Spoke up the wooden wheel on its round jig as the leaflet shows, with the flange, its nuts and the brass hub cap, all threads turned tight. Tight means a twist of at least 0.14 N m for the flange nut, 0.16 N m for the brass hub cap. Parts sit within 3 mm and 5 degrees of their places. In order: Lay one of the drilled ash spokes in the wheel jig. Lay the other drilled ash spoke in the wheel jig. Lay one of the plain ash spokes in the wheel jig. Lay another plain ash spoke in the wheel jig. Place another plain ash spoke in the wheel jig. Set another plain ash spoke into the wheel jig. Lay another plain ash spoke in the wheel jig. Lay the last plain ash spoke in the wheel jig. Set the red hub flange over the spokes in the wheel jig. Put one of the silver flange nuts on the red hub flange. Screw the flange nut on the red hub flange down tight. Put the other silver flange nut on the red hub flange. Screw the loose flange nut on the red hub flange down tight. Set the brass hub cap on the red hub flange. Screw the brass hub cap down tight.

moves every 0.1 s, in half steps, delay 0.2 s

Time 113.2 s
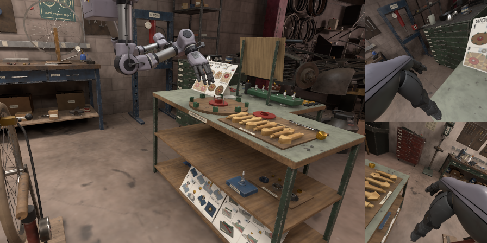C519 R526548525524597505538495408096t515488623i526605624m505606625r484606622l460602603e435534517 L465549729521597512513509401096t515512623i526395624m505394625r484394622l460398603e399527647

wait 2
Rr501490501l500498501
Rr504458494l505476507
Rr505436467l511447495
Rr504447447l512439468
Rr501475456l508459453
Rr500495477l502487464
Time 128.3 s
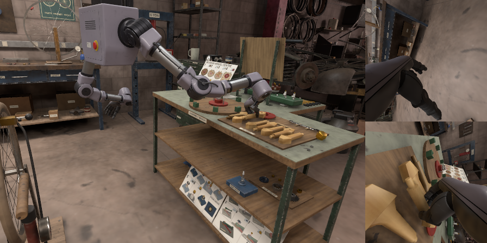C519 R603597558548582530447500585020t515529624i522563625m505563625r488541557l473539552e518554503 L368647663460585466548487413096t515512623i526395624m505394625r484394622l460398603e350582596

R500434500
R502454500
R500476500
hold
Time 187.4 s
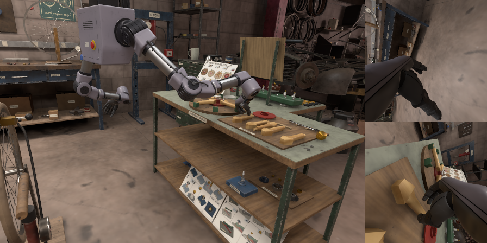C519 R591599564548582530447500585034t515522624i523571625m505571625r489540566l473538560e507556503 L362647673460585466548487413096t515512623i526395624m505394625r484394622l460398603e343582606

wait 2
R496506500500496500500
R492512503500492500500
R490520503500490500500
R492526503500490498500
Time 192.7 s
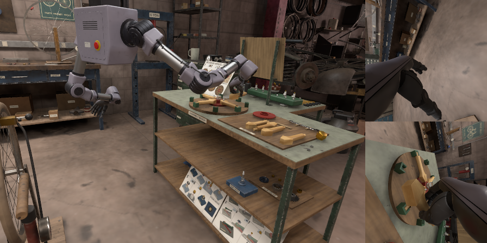C519 R586580597540582541429500570020t515530624i522564625m505564625r488542556l472539552e520550518 L344647664467585460562487422096t515512623i526395624m505394625r484394622l460398603e337582595

R502500514500508500500
R503502528500516500500
R503504542500526500500
R502504552500532500500
R503502558500538500500
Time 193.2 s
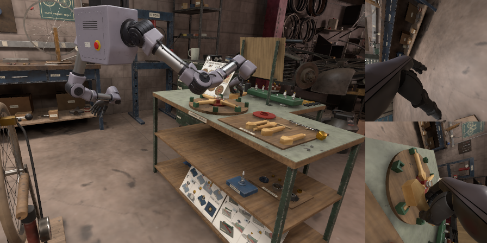C519 R587580599542582539432500574020t515530624i522564625m505564625r488542556l472539552e519552520 L344647664467585460562487423096t515512623i526395624m505394625r484394622l460398603e337582595

R505502560500540498500
R505502558500540498500
R504504556502540498500
R506504554502540500500
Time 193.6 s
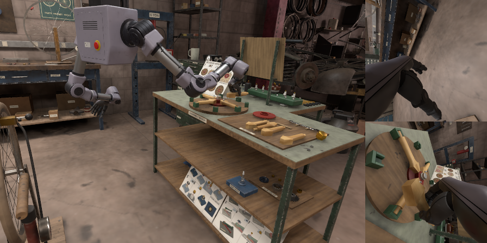C519 R588581610550582527453500588020t515530624i522564625m505564625r488542556l472539552e515559530 L344647664467585460562487422096t515512623i526395624m505394625r484394622l460398603e337582595

R506504554500540500500
R506502554500542498500
R504502556500542498500
R504506556500540498500
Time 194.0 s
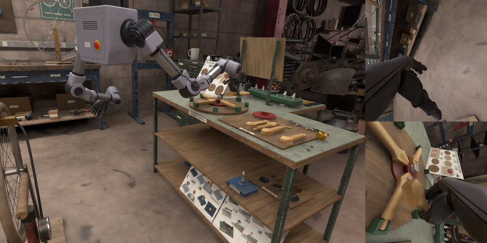C519 R589582620555582512479500598020t515530624i522564625m505564625r488542556l472539552e508563546 L344647664467585460562487422096t515512623i526395624m505394625r484394622l460398603e337582595

R507510558498540498500
R506520556498538498500
R506530552500534498500
R502538532500520498500
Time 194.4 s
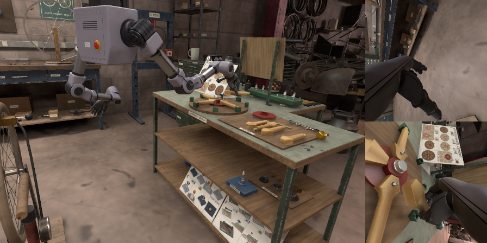C519 R591584631557582496508500600020t515530624i522564625m505564625r488542556l472539552e501563563 L344647664467585460562487422096t515512623i526395624m505394625r484394622l460398603e337582595

R499538512
R500528500
R502514500500500500500
hold
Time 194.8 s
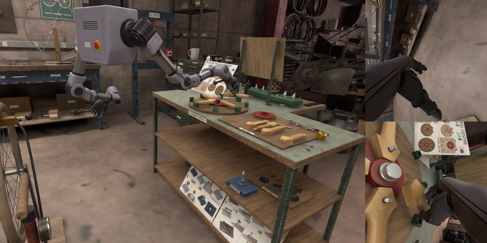C519 R591590638556582487523500597020t515530624i522564625m505564625r488542556l472539552e498560572 L344647665467585460562487422096t515512623i526395624m505394625r484394622l460398603e337582595

hold
hold
hold
R500502498502498502500
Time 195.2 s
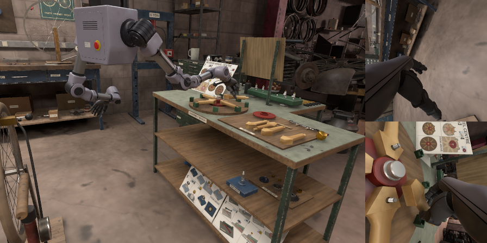C519 R591592638556582487523500597020t515530624i522564625m505564625r488542556l472539552e498560572 L344647664467585460562487423096t515512623i526395624m505394625r484394622l460398603e337582595

R500504496506498503500
R500508496
R500510498
R500514500
R500514500
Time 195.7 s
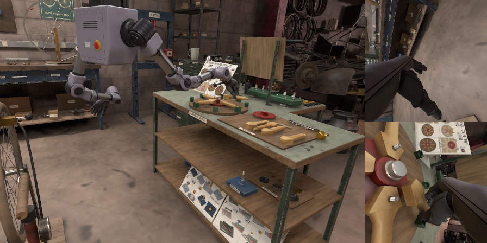C519 R591593637555583489522498597020t515530624i522564625m505564625r488542556l472539552e498561571 L344647664467585460562487423096t515512623i526395624m505394625r484394622l460398603e337582595

R498516500
R496514500
R496516502
R498518500
